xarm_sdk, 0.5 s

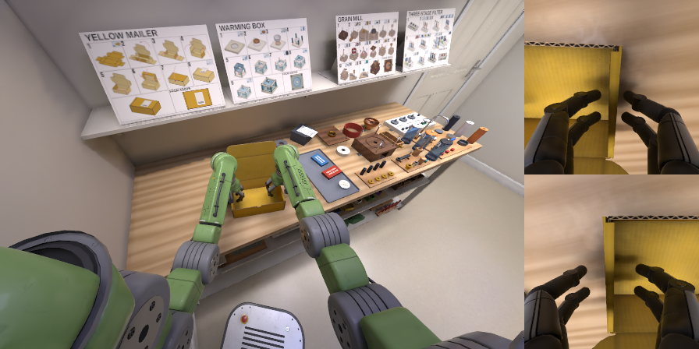R 630 23 50, 10 4 -99, -38 92 0, 69, tips 18 -42 146, 18 42 146, -18 42 146, -18 -42 146. L 545 235 52, 11 5 -99, -37 93 0, 30, tips 18 23 146, 18 -23 146, -18 -24 146, -18 23 147. Base. Head 10 48. Camera 116 16 736, 65 12 -75, 18 -98 0
right.set_servo_cartesian([629.5, 23.0, 50.3, 180.0, 6.4, -157.6])
right.set_gripper_position(462)
right.move_thumb(18.3, -42.4, 146.3)
right.move_index(18.4, 42.2, 146.2)
right.move_middle(-18.4, 42.1, 146.5)
right.move_ring(-18.4, -41.7, 146.0)
left.set_servo_cartesian([545.2, 234.6, 52.0, 179.9, 6.7, -158.3])
left.set_gripper_position(204)
left.move_thumb(18.3, 23.3, 146.4)
left.move_index(18.4, -23.0, 146.3)
left.move_middle(-18.4, -23.6, 146.4)
left.move_ring(-18.4, 23.2, 146.9)
base.move(0.0, 0.0, 0.0)
head.move(10.1, 48.0)

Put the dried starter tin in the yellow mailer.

right.set_servo_cartesian([599.5, 1.6, 125.3, 179.9, 24.6, -158.5])
right.set_gripper_position(465)
right.move_thumb(18.3, -42.6, 146.3)
right.move_index(18.4, 42.4, 145.9)
right.move_middle(-18.4, 42.3, 146.2)
right.move_ring(-18.4, -42.1, 146.1)
left.set_servo_cartesian([536.5, 264.3, 129.2, 176.0, 25.2, -167.8])
left.move_thumb(18.3, 23.2, 146.9)
left.move_index(18.4, -23.2, 146.4)
left.move_middle(-18.4, -24.5, 146.4)
left.move_ring(-18.4, 23.1, 147.0)
base.move(-0.1, 0.0, 0.0)
